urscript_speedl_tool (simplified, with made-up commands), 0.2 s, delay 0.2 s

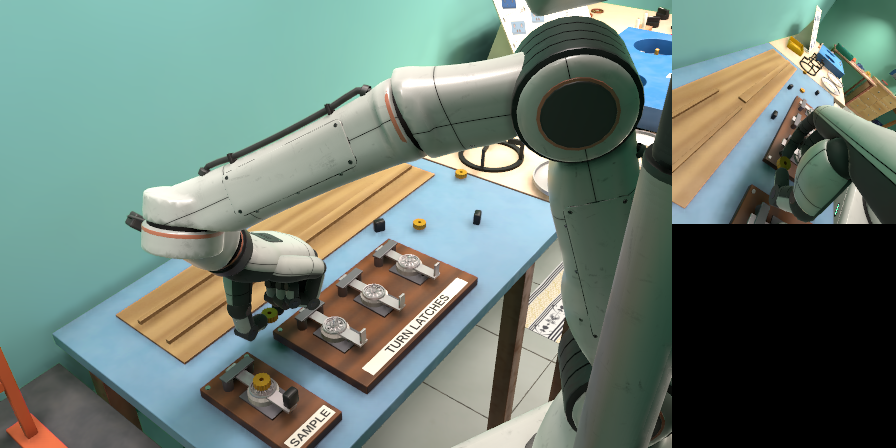R -119 674 727, -1 100 -1, 62 1 79, 8, tips 24 45 154, 25 85 156, 9 64 89, -14 61 79, -31 59 72. Base. Camera 736, -2 57 82, 100 4 0

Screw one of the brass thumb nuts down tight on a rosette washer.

speedl(in_tool([-0.111, 0.107, 0.020, -0.01, 0.00, -0.27]), a=5)
rq_move(255)
set_thumb([0.000, 0.000, 0.000])
set_index([0.000, 0.000, 0.000])
set_middle([0.000, 0.000, 0.000])
set_ring([0.000, 0.000, 0.000])
set_little([0.000, 0.000, 0.000])
set_base([0.000, 0.000, 0.00])
